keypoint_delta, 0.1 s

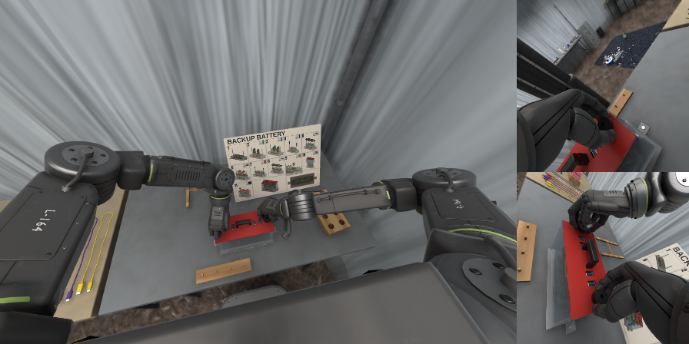R 32 611 253, 2 100 -1, -84 2 54, 17, tips 10 24 104, 20 54 105, 4 54 105, -9 36 47, -18 35 43. L -136 612 219, 1 100 0, 11 0 99, 18, tips 15 -25 104, 20 -55 105, 6 -56 105, -8 -36 47, -18 -35 43. Base. Camera 752, 0 80 60, 100 0 0

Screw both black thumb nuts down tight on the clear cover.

R503499496477502506513500502t508510498i498491497m501494498r500500500l500500500 L504499499503499483491499517t495485495i499507498m499509496r500500500l500500500 B500500500
